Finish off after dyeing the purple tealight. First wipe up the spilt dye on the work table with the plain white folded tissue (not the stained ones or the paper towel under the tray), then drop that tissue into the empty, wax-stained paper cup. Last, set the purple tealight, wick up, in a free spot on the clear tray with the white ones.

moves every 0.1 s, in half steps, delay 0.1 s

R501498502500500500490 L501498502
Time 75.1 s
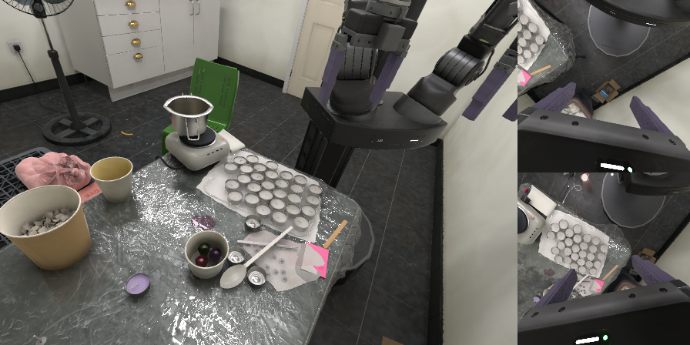C540 R557546378500600500597500525110e563467462 L632543376500600500597500525110e672467450

R491508508500504500500
R475522521498512501471
R457536532498518501500
R442548542497524499460
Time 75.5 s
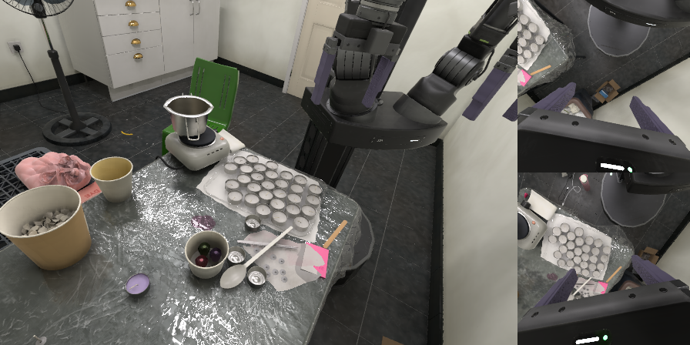C540 R553550381500600499598500519105e564467463 L632543376500600500597500525110e672467450

R433556548496528500467 L501500502
R432556550497530502469
R432556550497530502500
R431558549497530502500
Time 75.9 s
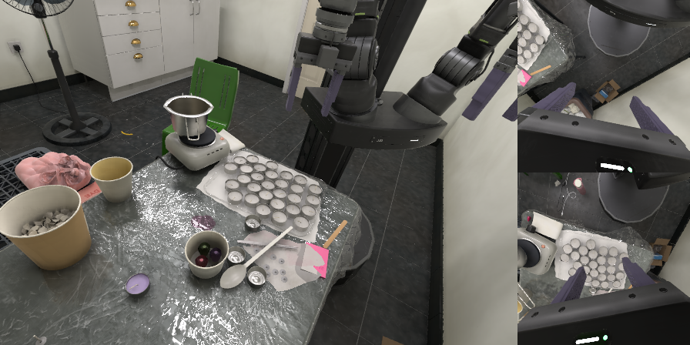C540 R538562391500600497600500497069e567468468 L632543376500600500597500525110e672467450

R431558549498530501500
R430558550498530501500
R430558550497530502500
R431556549498530504500
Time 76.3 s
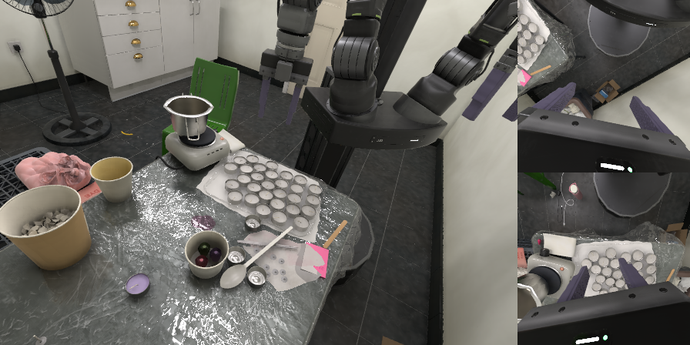C540 R522576402499600495597500474061e567467465 L632543376500600500597500525110e672467450

R431558549498530504500
R430558550497530502500
R431556549497530502500
R432554546498528504500
